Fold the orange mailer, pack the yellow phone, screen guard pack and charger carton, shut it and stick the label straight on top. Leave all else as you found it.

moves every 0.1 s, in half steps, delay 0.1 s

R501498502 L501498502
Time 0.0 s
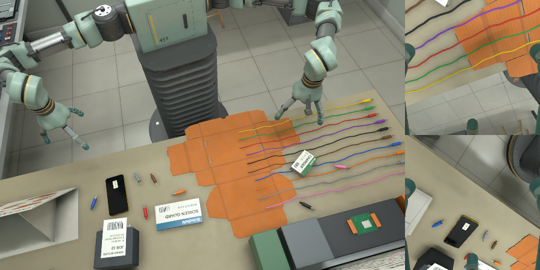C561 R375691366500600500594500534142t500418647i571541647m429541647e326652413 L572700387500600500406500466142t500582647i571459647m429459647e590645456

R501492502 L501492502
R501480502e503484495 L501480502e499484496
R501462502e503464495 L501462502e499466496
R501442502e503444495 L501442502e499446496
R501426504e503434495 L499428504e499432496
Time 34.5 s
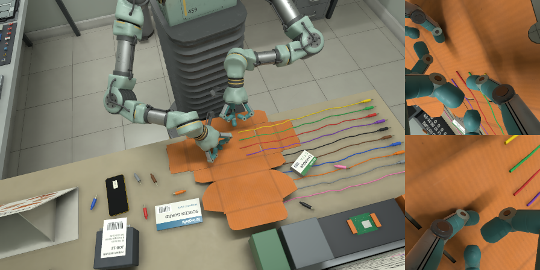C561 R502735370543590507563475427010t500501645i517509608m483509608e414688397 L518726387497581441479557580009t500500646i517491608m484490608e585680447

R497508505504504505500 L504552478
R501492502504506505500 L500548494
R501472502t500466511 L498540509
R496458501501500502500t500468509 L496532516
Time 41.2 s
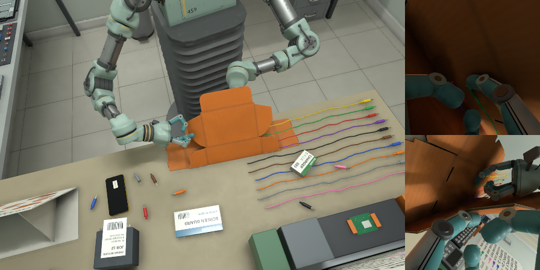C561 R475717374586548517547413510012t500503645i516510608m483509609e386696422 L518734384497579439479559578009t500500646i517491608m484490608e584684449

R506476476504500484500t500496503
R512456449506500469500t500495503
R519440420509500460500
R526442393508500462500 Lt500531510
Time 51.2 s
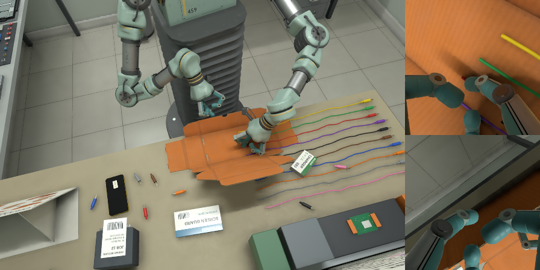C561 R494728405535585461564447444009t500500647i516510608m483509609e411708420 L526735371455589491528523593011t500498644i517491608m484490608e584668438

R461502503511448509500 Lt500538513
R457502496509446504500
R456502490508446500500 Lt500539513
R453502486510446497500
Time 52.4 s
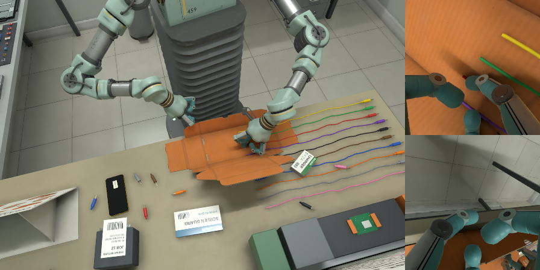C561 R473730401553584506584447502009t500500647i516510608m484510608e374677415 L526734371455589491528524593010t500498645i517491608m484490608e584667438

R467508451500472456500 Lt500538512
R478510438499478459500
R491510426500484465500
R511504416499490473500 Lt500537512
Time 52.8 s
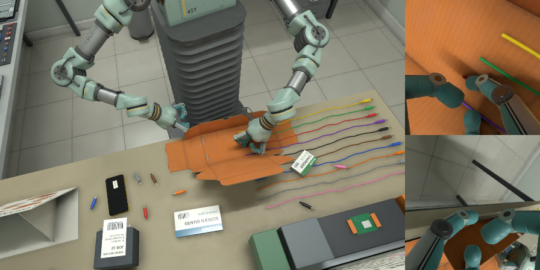C561 R469731394567573513572432512009t500500647i516510608m484510608e369674418 L526734371455589491528524593010t500498645i517491608m484490608e584668438

R531494412
R552484419
R570478432500498500500
R584480458497494511500 Lt500536512
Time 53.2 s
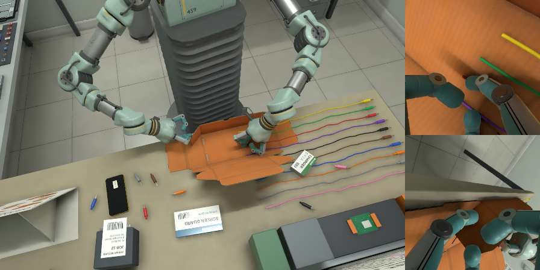C561 R474730380573567516565425514009t500500647i516510608m483509608e377679413 L526734371455589491528524593010t500498645i517491608m484490608e584668438

R589484483495488520500
R585490501491478526500
R575496514489470528500 Lt500535512
R563502524489462526500
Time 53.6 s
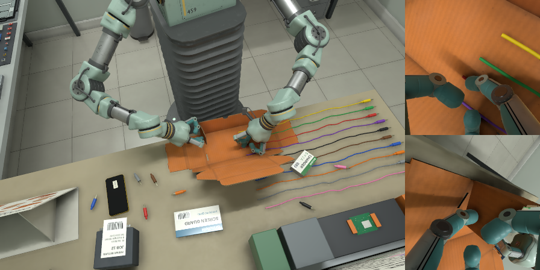C561 R485729378566573519570432521010t500499647i516510608m483509608e386681406 L526734371455589491528523593011t500498645i517491608m484490608e584668438

R550506531490458524500
R539510537491460519500 Lt500535512
R527510538494466514500t500501499i501500501
R516508529 Lt500534512
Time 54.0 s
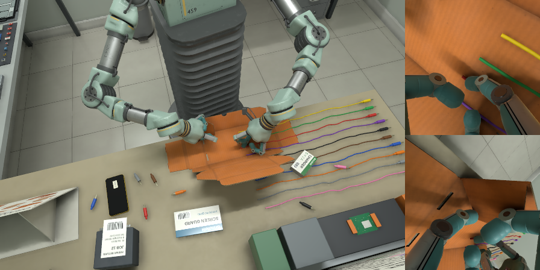C561 R492730382552581527571441538010t500500647i516510608m483509608e398681398 L526735371455589491528523593011t500498645i517491608m484490608e584668438

R509504518497488505500
hold
Lt500533512
hold
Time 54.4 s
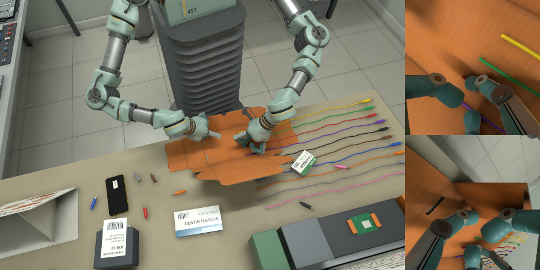C561 R494731385548583529570444544010t500500646i517509608m483509608e401681396 L526735371455589491528523593011t500497645i517491608m484490608e584668438

R502498499t500500501 Lt500533511
R497494490501508498500
R490490478505516495500 Lt500532511
R481486470506526490500 Lt500532512
R472486468507534488500t500499500
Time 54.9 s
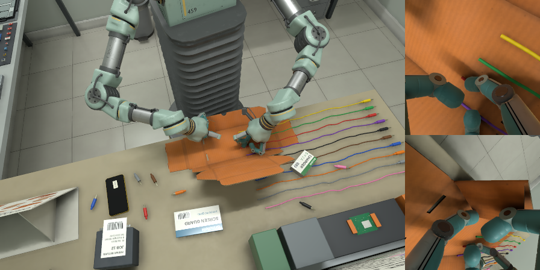C561 R493731384549582529571443542010t500501647i517510609m483509608e401681396 L526735372455589491528523593011t500497644i517491608m484490608e584668438

R465488472506538484500
R462490477508538483500 Lt500533513
R471494485504528486500
hold
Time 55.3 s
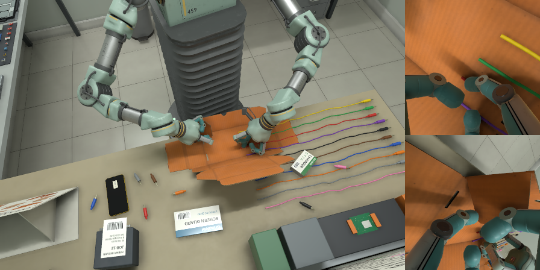C561 R488729379561577521572436525010t500500647i517510609m483509608e391680402 L526735372455589491528523593011t500497644i517491608m484490608e584668438

Lt500534513
R500498500
hold
Lt500535512
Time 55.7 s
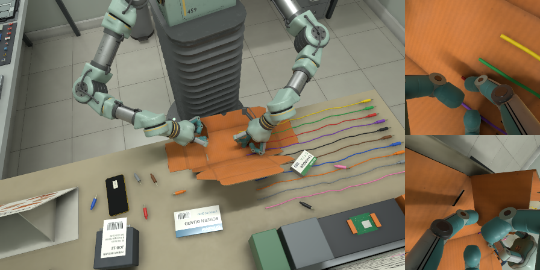C561 R487729378564575518572434522010t500500647i517510609m483509608e389680403 L526735372455589491528523593011t500497644i517491608m484490608e584668438

R498498501501502498500
R481498497504508491500
R460498491504516484500
R437496474504528484500
R422494458501538489500
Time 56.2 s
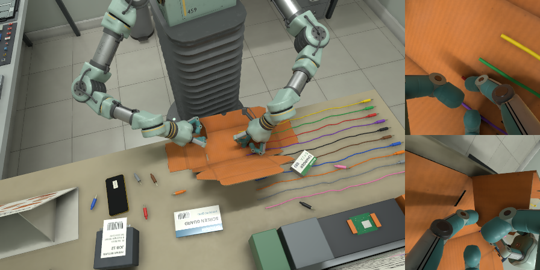C561 R485729377567573517570431519010t500500647i517510609m483509608e387680405 L526735371455589491528523593011t500498644i517491608m484490608e584668438

R420490437501546496500
R426490423499550498500
R440492407499554498500
R458496396499552496500 Lt500535513
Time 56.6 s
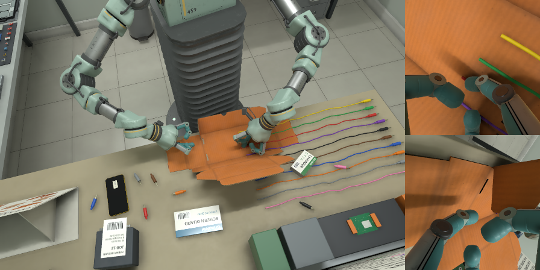C561 R473728369572569503569428503010t500500647i517510609m483509608e377677411 L526735371455589491528523593011t500498644i517491608m484490608e584668438

R476498380498548494500
R499502373498540494500 Lt500536513
R533514389499528496500
R561526420
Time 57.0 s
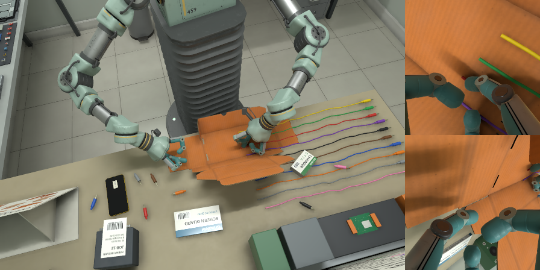C561 R468728352572567485566426486010t500500647i517510609m483509608e377677411 L526735371455589491528523593011t500497644i517491608m484490608e584668438

R570528474
R564518521
R544496558
R529476581499502496500
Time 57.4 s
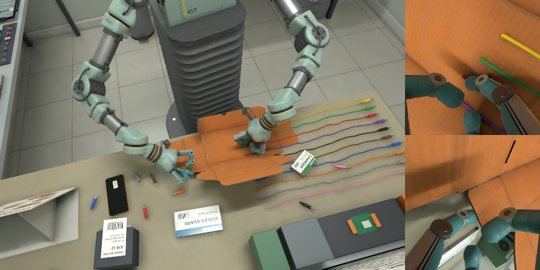C561 R476732343572567480564426482010t500500647i517510609m483509608e387682406 L526734371455589491528523593011t500498645i517491608m484490608e584667438

R533466586500504500500 Lt500535512
R549468584502506506500
R569476568506512515500e536520488 Lm499500500
R580488548509520524500
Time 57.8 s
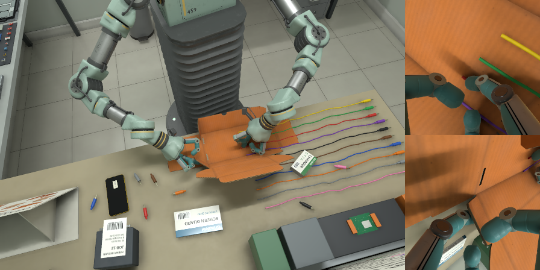C561 R481728354571567479564426481010t500500647i517510609m483509608e383682409 L526734371455589491528523593010t500498645i517491608m484490608e584667438

R584498526510528528500t500501500
R581504506511534530500 Lt500534512
R572512490510532526500
R561516481508526521500
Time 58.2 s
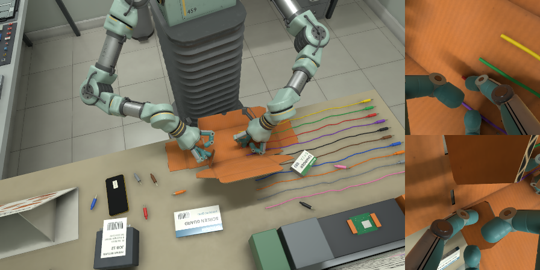C561 R494728360557578474571437468010t500500647i517510609m483509608e398687403 L526734372455589491528523593011t500498645i517491608m483490608e584668438

R543516482506518513500
Rt500500499 Lt500534511
Lt500533511
hold
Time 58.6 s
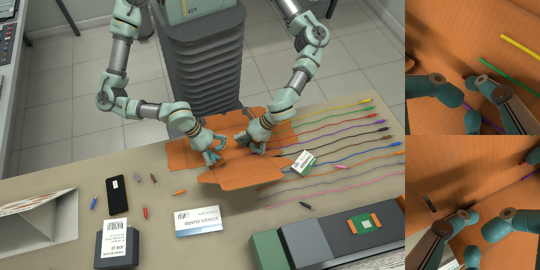C561 R500731357549582472572443459010t500500646i517510609m483509608e406689400 L526735372455589491528523593011t500498645i517491608m483490608e584668438

hold
R499496502500498500500
R480486512496492495500
R460478522494484487500
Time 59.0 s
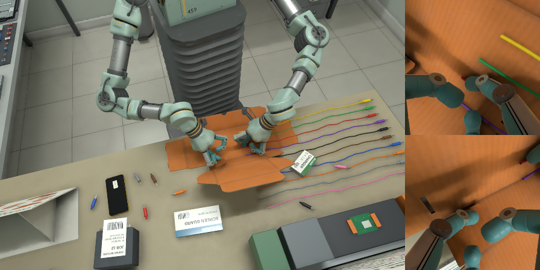C561 R500731357549583472572444459010t500500646i517510609m483509608e406689400 L526735372455589491528523593011t500498644i517491608m483490608e584668438

R437476520490474478500t500500501
R422480512488466472500
R402482501491462476500
R386480493493458483500
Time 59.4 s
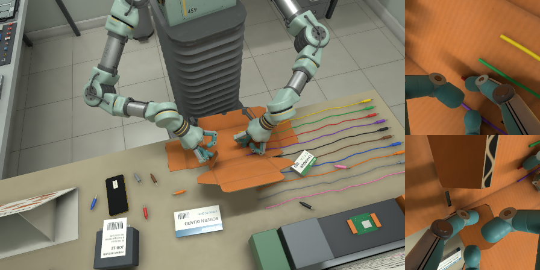C561 R491728360560576475570435471010t500500647i517510609m483509608e395686404 L526735372455589491528523593011t500498644i517491608m483490608e584668438

R371476493498458501500 Lt500534513
R368474498500458515500
R380478503503458526500
R393488505504458534500
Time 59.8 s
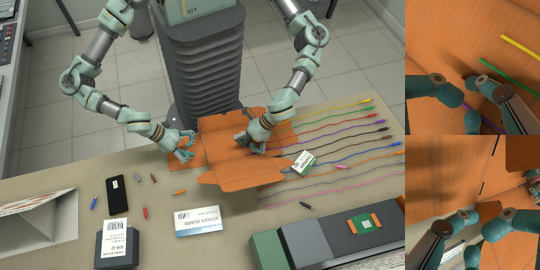C561 R470725360564577490576436489010t500500647i517510609m483509608e377672407 L526735372455589491528523593011t500498645i517491608m483490608e584668438

R410498505503458539500 Lt500535512
R420506504500460544500
R424516503498462544500
R427522500497466542500 Lt500534512
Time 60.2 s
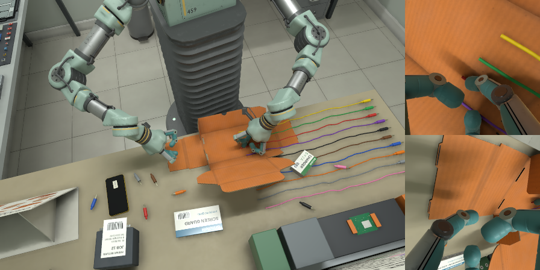C561 R458725361550587501586450503010t500500647i517510609m483509608e375666406 L526734372455589491528523593011t500498645i517491608m483490608e584668438

R435532498496470538500
R447534496496476530500
R466528497
R481516499497492511500
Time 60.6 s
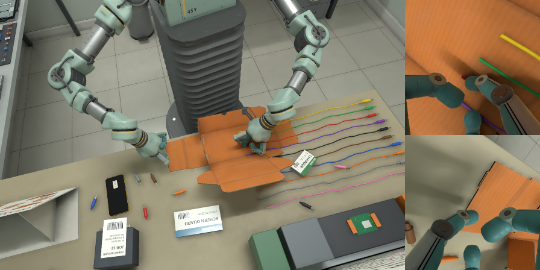C561 R447731361531595506593468519010t500500647i517510609m483509608e377664403 L526734372455589491528523593011t500498645i517491608m483490608e584668438

Lt500533511
hold
R501498502501500502500
Lt500532511
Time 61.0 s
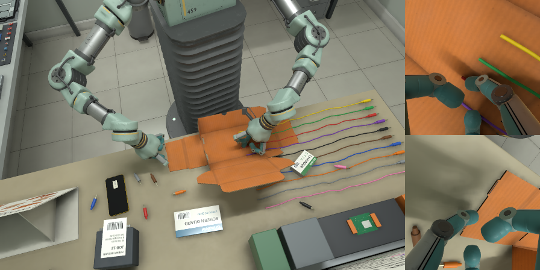C561 R446732360529595506593470520010t500500647i517510609m483509608e377665403 L526735372455589491528523593011t500498644i517491608m483490608e584668438

Lt500532512
hold
R502500501
R502510506
R504518507500502500500 Lt500533512
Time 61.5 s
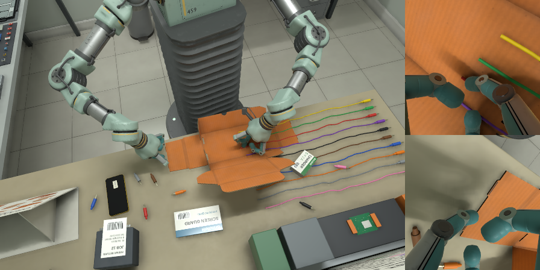C561 R446732361529595506593470520010t500500647i517510609m483509608e377665403 L526735372455589491528523593011t500498644i517491608m483490608e584668438

R507522510
R513520511
R519512509
R523506508
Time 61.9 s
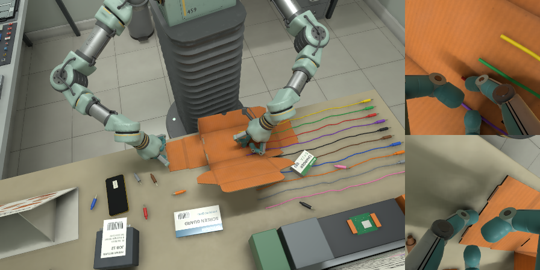C561 R447735362529595506593470519010t500501647i517510609m483509608e377666404 L526735372455589491528523593011t500498644i517491608m483490608e584668438

R523502508499500498500t500499500
R521502507501500496500t500498501 Lt500534513
R517502508502500487500
R512502507506500477500
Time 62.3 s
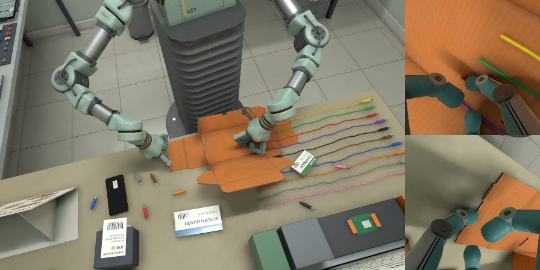C561 R449735362531595506593469519011t500499647i517510609m483509608e378667403 L526735372455589491528523593011t500498645i517491608m483490608e584668438

R508504506509500464500
R505504505512500455500
R505502505512500449500 Lt500535512
R505500503512500449500t500503498
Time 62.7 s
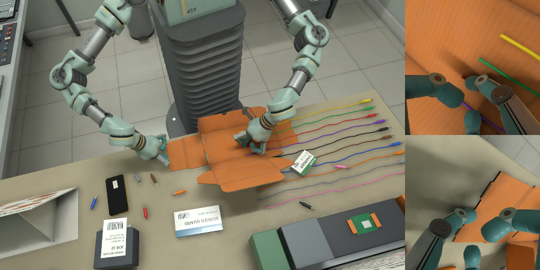C561 R449735362548587510586451517012t500497648i517510609m483509608e375668407 L526734372455589491528523593011t500498646i517491608m483490608e584667438

R507494504510500456500t500504498 Lt500535511
R511488503506500463500
R513480502505500474500t500506497
R518472503503500481500t500508496 Lt500534511
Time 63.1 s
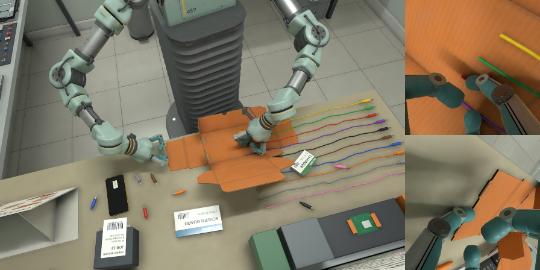C561 R449734362563577513575436515014t500494649i517510609m483509608e373670410 L526734372455589491528523593010t500499645i517491608m483490608e584667438

R522464504503500482500 Lt500533511
R526458505505500480500t500510495
R533454507504500476500 Lt500532512
R540454509506500476500t500511495 Lt500531512
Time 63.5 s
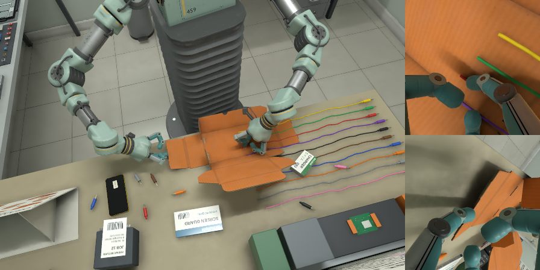C561 R450729363569571514570430514012t500497648i517510609m483509608e372669411 L527734372456589491528523593010t500500645i517491608m483490608e584667438

R549458511506500476500t500507497
R546464510504500478500
R524474506503500489500t500498502
R494480500499500502500t500495503 Lt500531511
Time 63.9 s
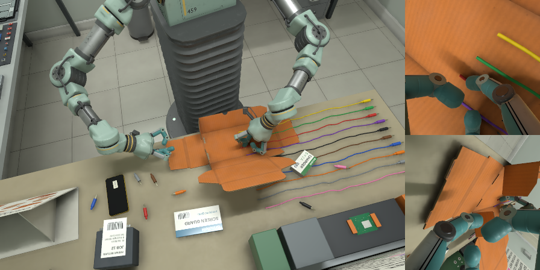C561 R457723364577562516561422513014t500507643i517510609m483509608e372670411 L527734372455589491528523593010t500499645i517491608m483490608e584667438

R465492493496500522500t500494503
R447502490491500536500
R445522489490500546500
R451540489489500549500
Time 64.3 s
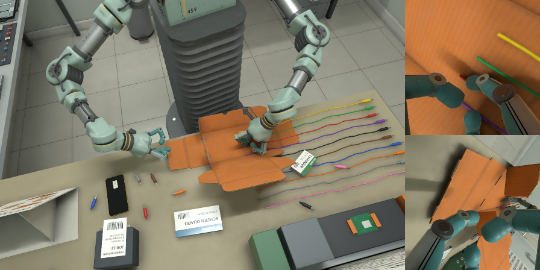C561 R452722363570570514568428514010t500501646i517510609m483509608e371667411 L527734372456589491528523593010t500499645i517491608m483490608e584667438

R464552491490500544500
R477552494492500538500 Lt500530511
R489538497494500524500
hold
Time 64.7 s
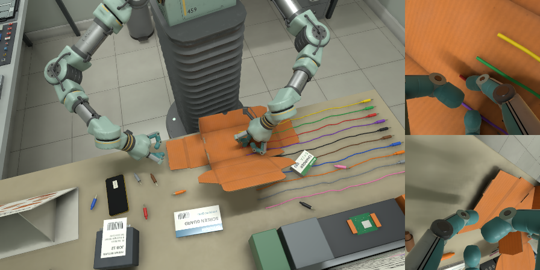C561 R445731362552585511583447517010t500500647i517510609m483509608e372665409 L527734372456589491528523593010t500499645i517491608m483490608e584667438

Lt500530512
R500500500499500502500
hold
hold
R505506505498500509500 Lt500530511
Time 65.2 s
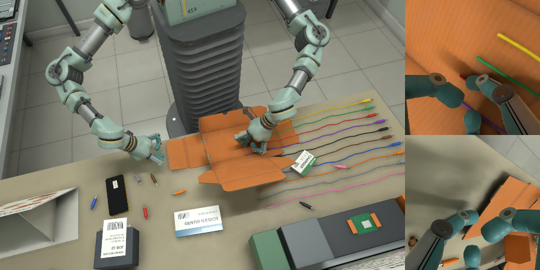C561 R445732361550586510584449518010t500500647i517510609m483509608e372666409 L527734372456589491528523593011t500499645i517491608m483490608e584667438

R512514505496500516500
R523518508497500518500
R532516510497500518500
R538510510
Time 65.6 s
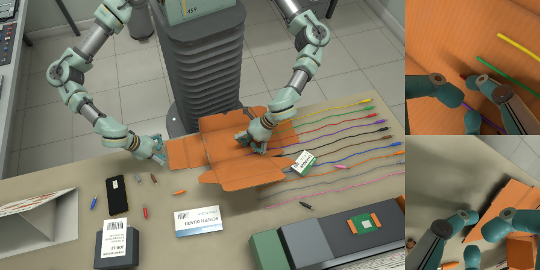C561 R446733362545589509587454518010t500500647i517510609m483509608e373666407 L527734372456589491528523593011t500499645i517491608m483490608e584667438

R540504509499500502500
R531498508503500489500
R523494506506500476500
R511490503509500464500
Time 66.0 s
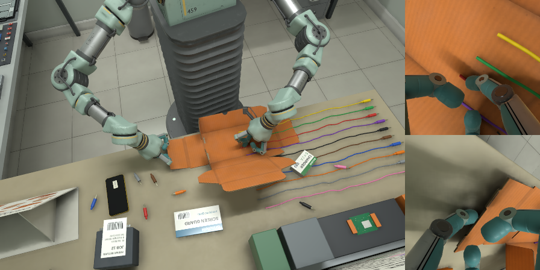C561 R452735363543590509588456518010t500500647i517510609m483509608e376669406 L527734372456589491528523593011t500499645i517491608m483490608e584667438

R505486503508500456500
R507480502509500452500
R511474503511502449500
R524464504511502451500
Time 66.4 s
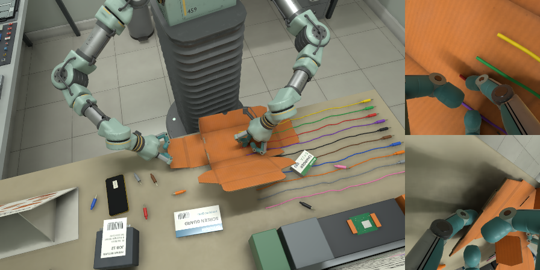C561 R453733364559580512578440517010t500500647i517510609m483509608e374670409 L527734372456589491528523593011t500499645i517491608m483490608e584667438

R535456507514504454500
R544444508519508463500
R551438511525514472500
R551438512532520481500 Lt500530510
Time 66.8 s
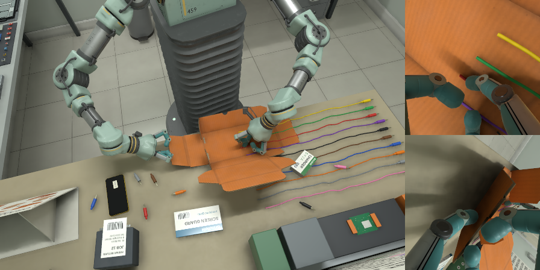C561 R458727365576563516562422511010t500500647i517510609m483509608e374673411 L527734372456589491528523593011t500499645i517491608m483490608e584667438

R551442512540524487500
R549452513545526489500t500504498m500499500
R545460512545526491500 Lt500529511
R543468511546524493500t500502499 Lt500528511
